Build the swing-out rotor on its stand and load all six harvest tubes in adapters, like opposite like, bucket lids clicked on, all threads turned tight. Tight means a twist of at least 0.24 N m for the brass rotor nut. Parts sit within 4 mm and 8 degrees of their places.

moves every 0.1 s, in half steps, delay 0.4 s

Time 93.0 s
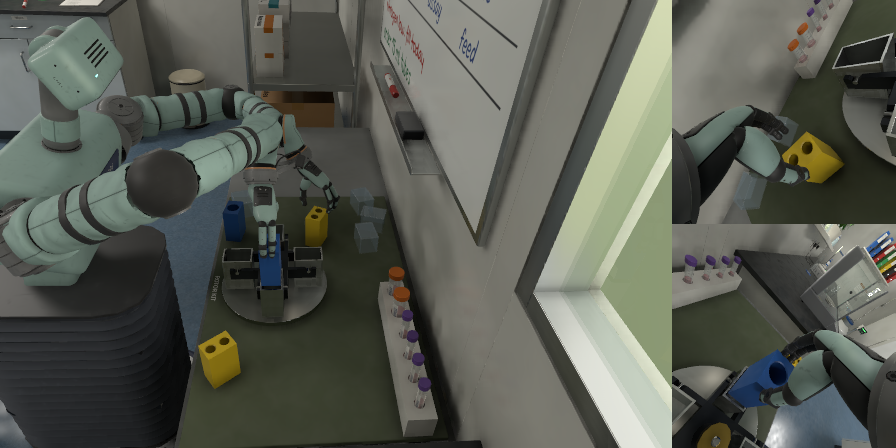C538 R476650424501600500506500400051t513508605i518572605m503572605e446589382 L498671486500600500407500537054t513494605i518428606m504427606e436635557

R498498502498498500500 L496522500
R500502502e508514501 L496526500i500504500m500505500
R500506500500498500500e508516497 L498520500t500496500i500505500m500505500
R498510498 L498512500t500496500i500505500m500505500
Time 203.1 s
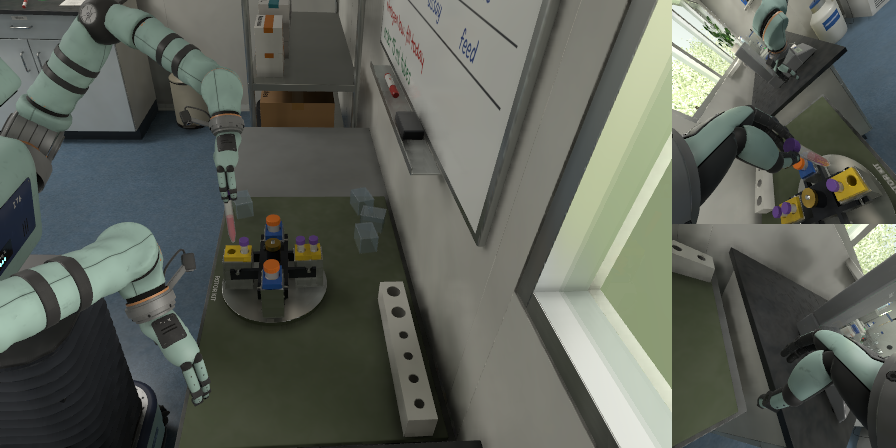C538 R454654351500600500563500422060t512503605i517575605m503575605e394596310 L455633439501600493477507597011t513473604i519446605m504452605e389569497

Le508508503
hold
L498498500
Lt504481493i498517493m500503499
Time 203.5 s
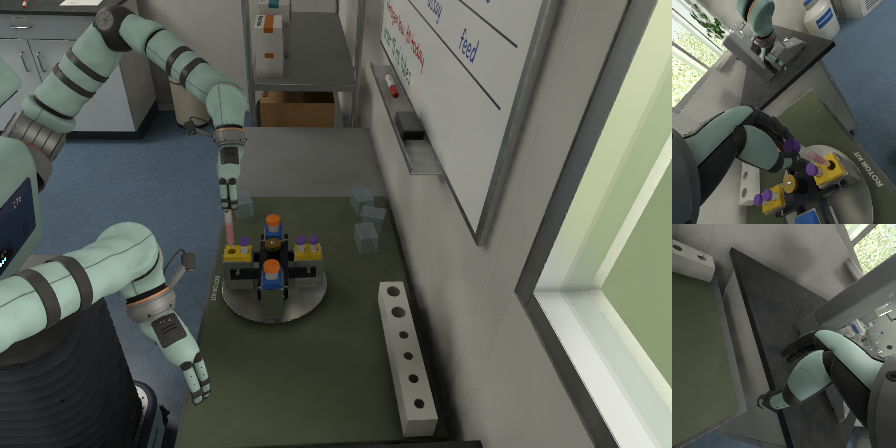C538 R454654351500600500563500422060t512503605i517575605m503575605e394596310 L454641443497600495477504597011t513473604i519446605m504452605e392573503

hold
hold
hold
L496496500
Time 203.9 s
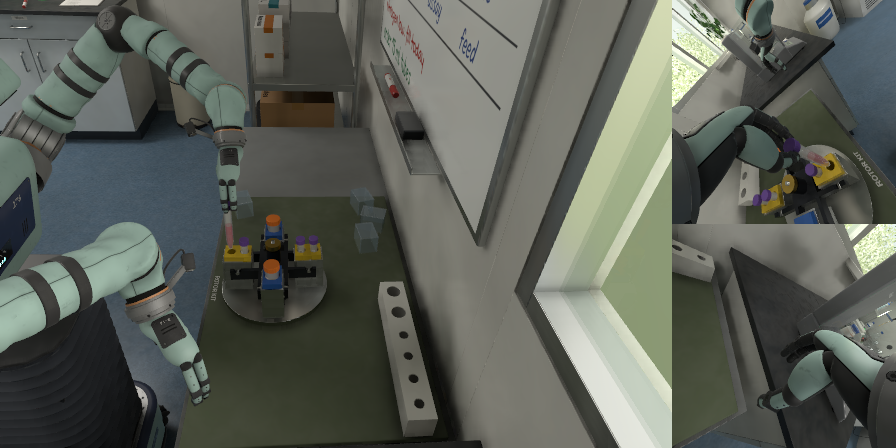C538 R454654351500600500563500422060t512503605i517575605m503575605e394596310 L453641443497600495477504597011t513473604i519446605m504452605e392574503

hold
hold
hold
L496498500502500498500
